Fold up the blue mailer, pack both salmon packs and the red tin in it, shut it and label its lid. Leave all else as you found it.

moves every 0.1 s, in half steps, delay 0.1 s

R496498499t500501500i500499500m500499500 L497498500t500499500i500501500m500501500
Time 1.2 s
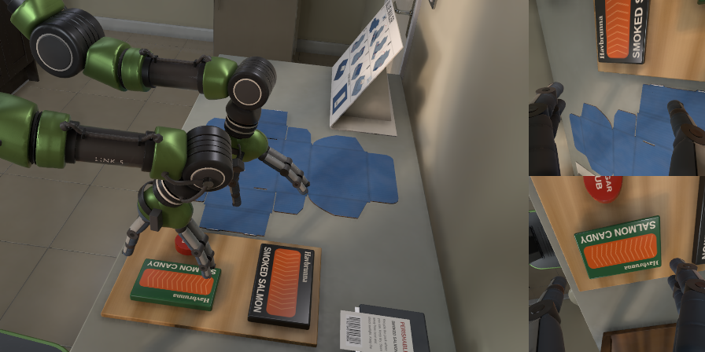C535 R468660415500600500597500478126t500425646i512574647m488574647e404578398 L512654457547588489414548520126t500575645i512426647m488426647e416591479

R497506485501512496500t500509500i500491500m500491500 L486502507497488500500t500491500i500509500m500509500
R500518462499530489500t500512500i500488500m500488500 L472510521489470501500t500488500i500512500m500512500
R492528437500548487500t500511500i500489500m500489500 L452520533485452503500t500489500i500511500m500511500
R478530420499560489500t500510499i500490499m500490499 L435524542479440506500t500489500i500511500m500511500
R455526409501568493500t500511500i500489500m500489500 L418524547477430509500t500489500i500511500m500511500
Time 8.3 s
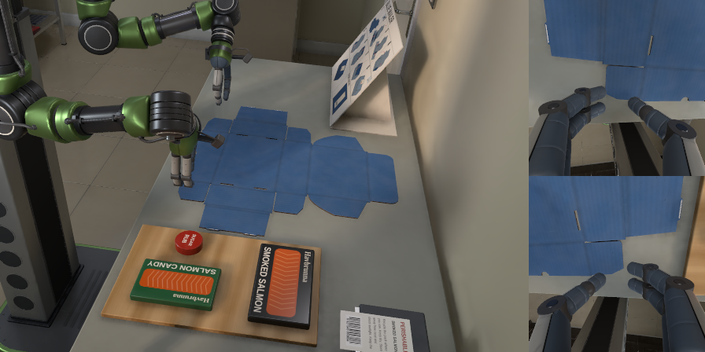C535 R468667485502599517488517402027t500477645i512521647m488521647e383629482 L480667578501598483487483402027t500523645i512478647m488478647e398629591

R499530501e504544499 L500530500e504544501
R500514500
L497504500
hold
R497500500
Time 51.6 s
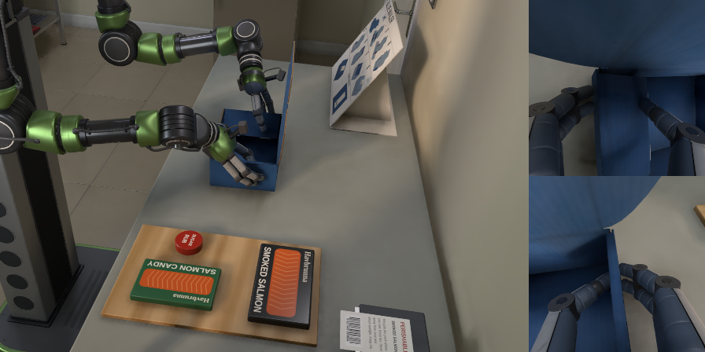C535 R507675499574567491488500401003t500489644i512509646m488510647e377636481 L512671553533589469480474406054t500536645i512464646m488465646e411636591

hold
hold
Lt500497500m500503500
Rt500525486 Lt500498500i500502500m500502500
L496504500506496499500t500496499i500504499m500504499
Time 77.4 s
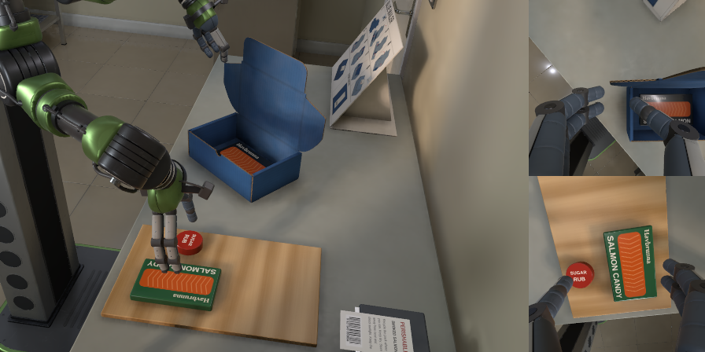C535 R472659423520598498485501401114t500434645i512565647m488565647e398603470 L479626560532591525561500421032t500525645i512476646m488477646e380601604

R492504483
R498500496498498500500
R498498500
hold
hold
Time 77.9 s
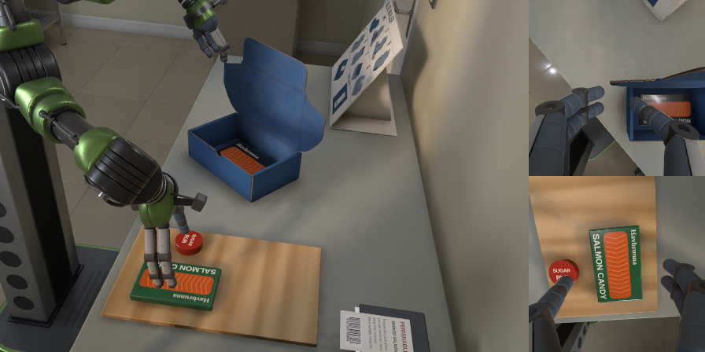C535 R471660419521598498488500401114t500434645i512565647m488565647e400602467 L479626560532591525561500421032t500525645i512476646m488477646e380601604

R500526500t500503501i500499500m500499500
R500552502t500508502i500495501m500495501
R498570502t500503501i500498501m500498501
R498568502t500507501i500495501m500495501
R498560502t500497499i500500499m500501499
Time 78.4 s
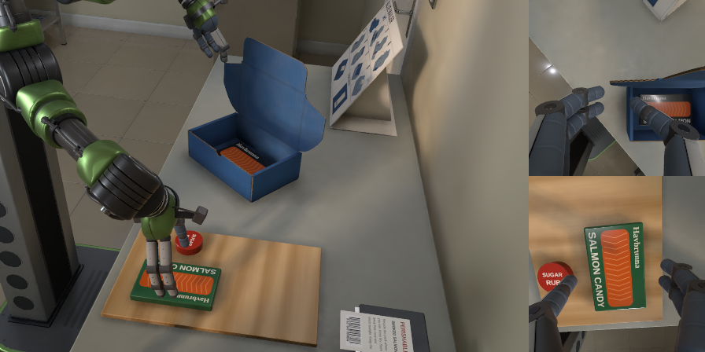C535 R471668418521598498488500401106t500439647i512563647m488562647e400602466 L479626560532591525561500421032t500525645i512476646m488477646e380601604

R498548502
R498534500i500502499
R498522500
R498512500
hold
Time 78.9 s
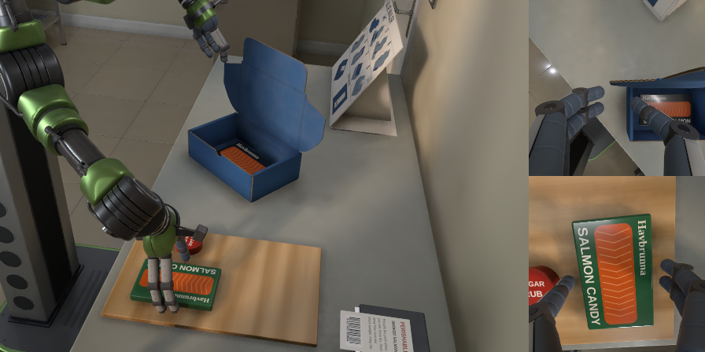C535 R471677418521598498488500401109t500436646i512563647m488563646e401602465 L479626560532591525561500421032t500525645i512476646m488477646e380601604

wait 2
Rt500504500i500496500m500495500
Ri500495500
Rt500504500i500495500m500494500
Rt500504500i500495500m500494500
Rt500504500i500495500m500494500
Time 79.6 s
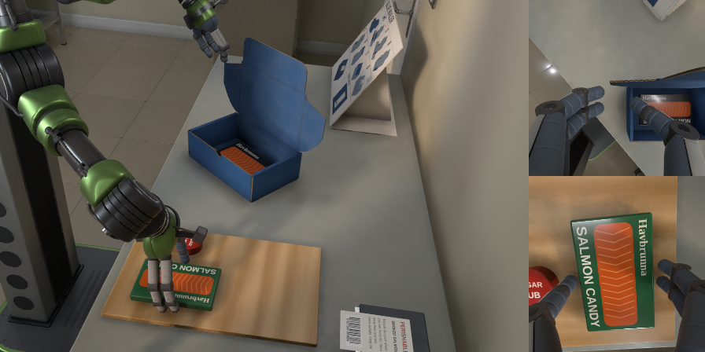C535 R471677418521598497488500401101t500440646i512558647m488558646e401602465 L479626560532591525561500421032t500525645i512476646m488477646e380601604

Rt500504500i500495500m500494500
Rt500504500i500495500m500494500
Rt500499500i500495500m500499500
Rt500501500i500499500m500499500
Rt500506501i500496501m500495501
Rt500513501i500493501m500491501
Rt500516501i500489501m500488501
Rt500515500
Ri500489500m500488500
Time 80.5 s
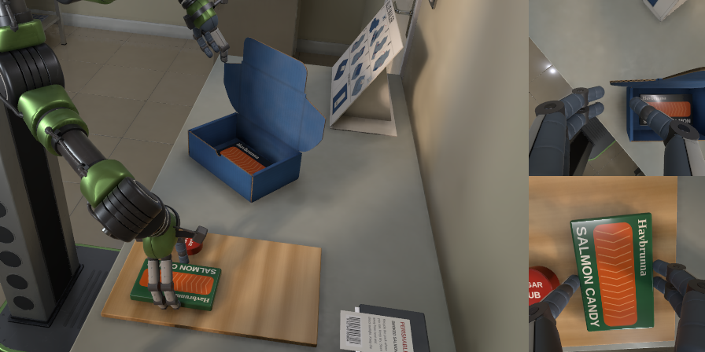C535 R471677418521598497488500401090t500445646i512552647m488552647e401602465 L479626560532591525561500421032t500525645i512476646m488477646e380601604

R498496502
R498484502
R499466504
R502438514500502500500
R506418530500506500500
R510412549500510500500
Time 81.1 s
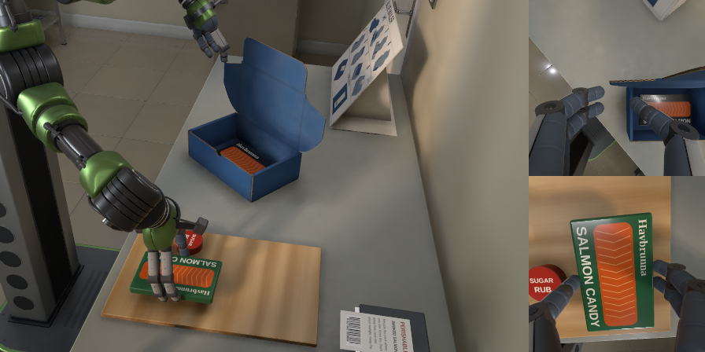C535 R471671419521598497488500401090t500445645i512552647m488552647e400602466 L479626560532591525561500421032t500525645i512476646m488477646e380601604

R514420567500512500500
R519436590500516500500
R528450611500522500500
R535460635500526500500
R540466654502530498500
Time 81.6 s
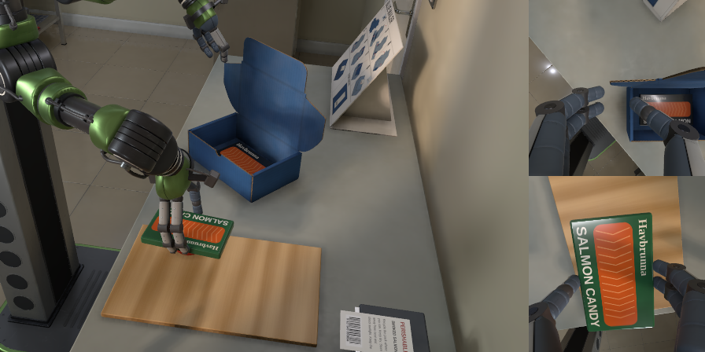C535 R476657436520598494476499403090t500445645i512552647m488552647e394604475 L479626560532591525561500421032t500525645i512476646m488477646e380601604

R541472666502532498500
R542476672502534498500
R541484666502532498500
R538490658502530498500
R537496649502528498500
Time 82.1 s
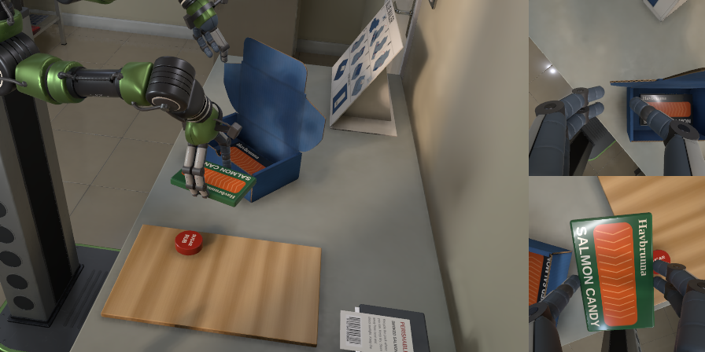C535 R485652470518598490455499411090t500445645i512552647m488552647e384604482 L479626560532591525561500421032t500525645i512476646m488477646e380601604

R536500643502528498500
R535502637502526498500
R535506635502526498500
R533508631502526498500
R532512629502526498500
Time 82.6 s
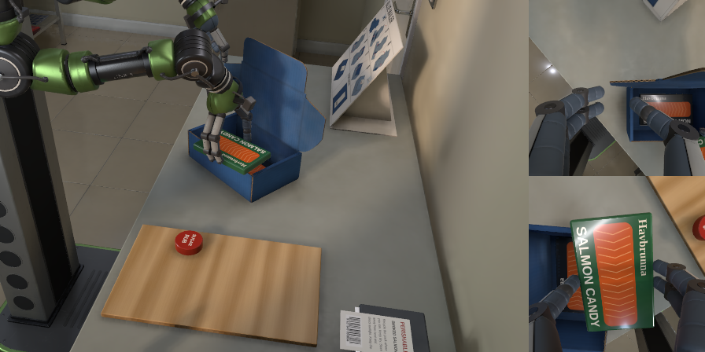C535 R492653499516598486438499422090t500445645i512552647m488552647e386604481 L479626560532591525561500421032t500525645i512476646m488477646e380601604

R530516627502524498500
R529518619502522498500
R521514584502516498500
R510506545
hold
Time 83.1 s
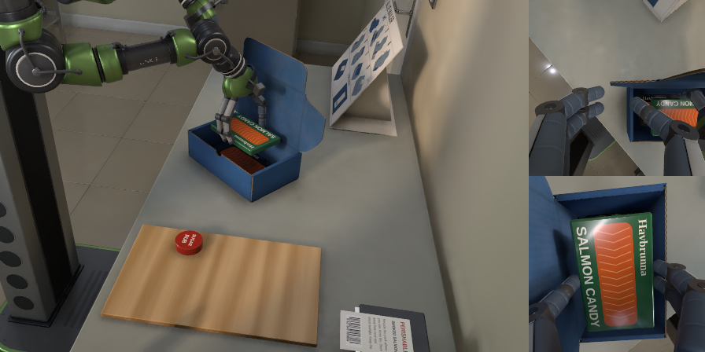C535 R499657522514598484426500432090t500445645i512552647m488552647e397604486 L479626560532591525561500421032t500525645i512476646m488477646e380601604

hold
hold
hold
hold
R500526498
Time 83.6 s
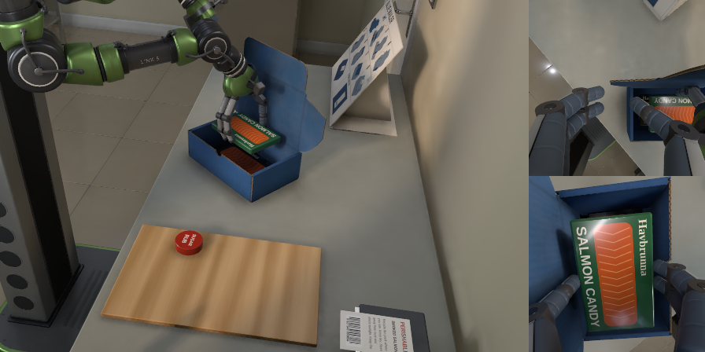C535 R499657523514598485426500433090t500445645i512552647m488552647e398604486 L479626560532591525561500421032t500525645i512476646m488477646e380601604

R500556496500498500500
R498584496
R498592496
R496576499
R498552498
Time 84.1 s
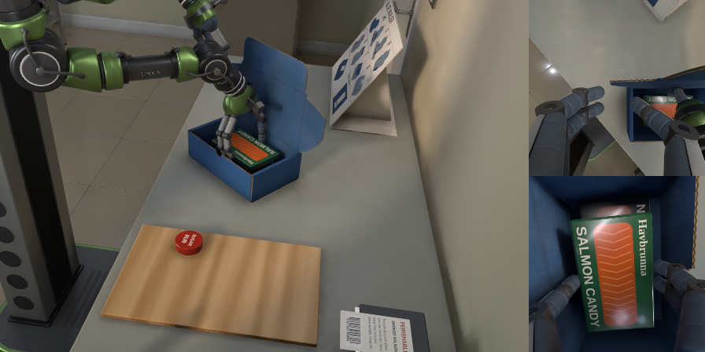C535 R499670522514598484426500432090t500445645i512552647m488552647e399603486 L479626560532591525561500421032t500525645i512476646m488477646e380601604

R498526500
hold
hold
hold
hold
Rt500507500i500495500m500494500
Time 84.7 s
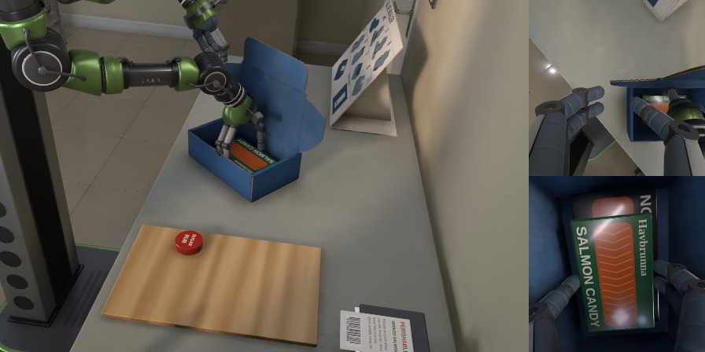C535 R499675522514598484426500432090t500445645i512552647m488552646e399603487 L479626560532591525561500421032t500525645i512476646m488477646e380601604

R498500500500500500500t500501500i500500501m500500501
Rt500498500i500501500m500501500
R498500500t500497500i500503500m500503500
Rt500496500i500503500m500503500
Rt500492500i500508500m500509500
Rt500487500i500511500m500515500
Rt500487500m500512500
Rt500489499m500505500
Rt500491498
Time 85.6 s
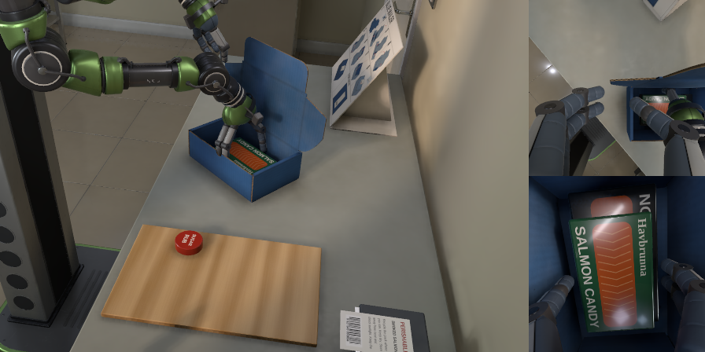C535 R499676522514598485426500432114t500434646i512564647m488566647e399603487 L479626560532591525561500421032t500525645i512476646m488477646e380601604

Rt500495498
Rt500501500i500498500m500499500
R500500498502500502500t500507501i500494501m500495501
R501498494507500507500t500512502i500490502m500490502
R503498490511500511500t500511502
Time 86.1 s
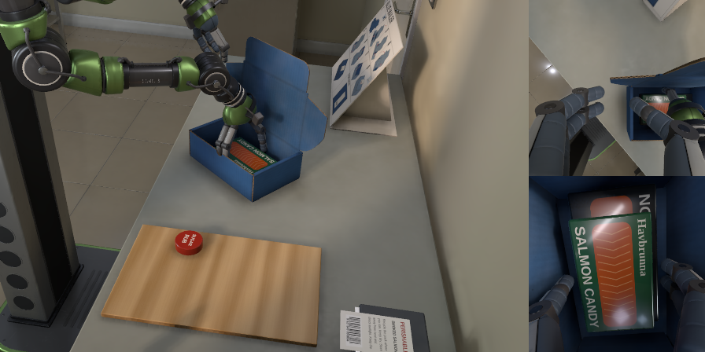C535 R499676522513598485426500432109t500436647i512561648m488563648e400603487 L479626560532591525561500421032t500525645i512476646m488477646e380601604

R503496490516500514500t500494498i500507499m500505499
R503500490516500514500t500489497
R503506492518500516500i500509498
R503512494516500512500t500496498m500504498
R499516494511500509500i500503499
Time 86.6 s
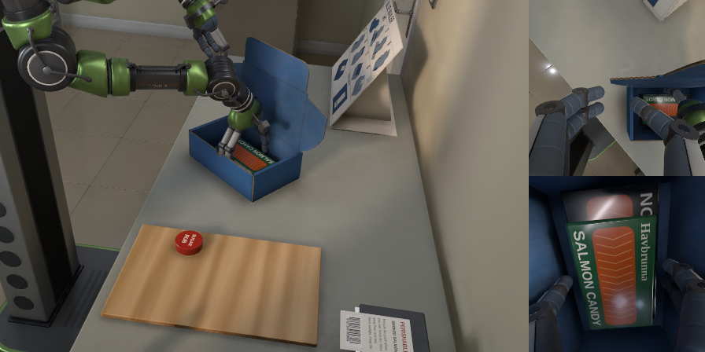C535 R500676520503600496426500432115t500433646i512564647m488565648e403603487 L479626560532591525561500421032t500525645i512476646m488477646e380601604

R498518496507500505500i500503499m500503499
R496518499i500503499m500503499
R498514498i500504499
Rt500498500m500503499
hold
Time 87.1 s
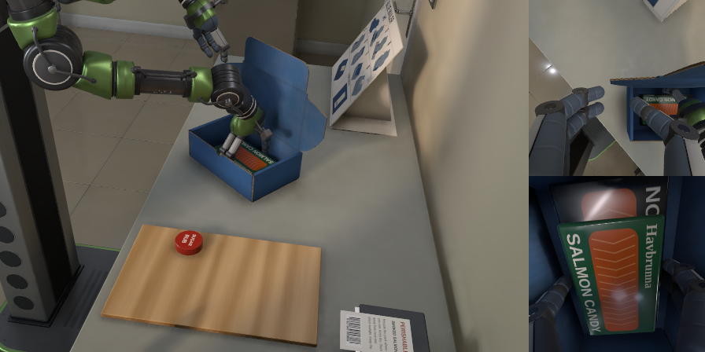C535 R500679520500600500426500432114t500434646i512565647m488565647e406602487 L479626560532591525561500421032t500525645i512476646m488477646e380601604

Rm500504499
Rt500497499i500503498
hold
Rt500501499i500499499m500498499
Rt500503500i500495500m500496500
Rt500504500i500495500m500496500
R496500499t500505500i500499500m500495500
Rt500504500m500501500
